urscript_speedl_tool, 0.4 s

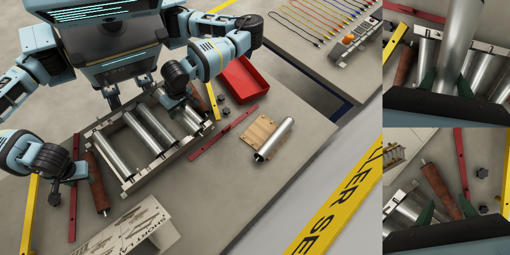R -356 787 220, -1 100 0, -98 -1 -19, 58. L -33 746 483, 1 100 0, -75 1 -66, 47. Base. Camera 1716, 3 87 49, 100 -3 0

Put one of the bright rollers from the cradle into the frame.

speedl(in_tool([0.000, 0.000, 0.000, 0.00, 0.00, 0.00]), a=5) # right
rq_move(121) # right
speedl(in_tool([-0.002, 0.001, 0.021, -0.01, -0.01, -0.02]), a=5) # left
rq_move(170) # left
set_base([0.000, 0.000, 0.000])
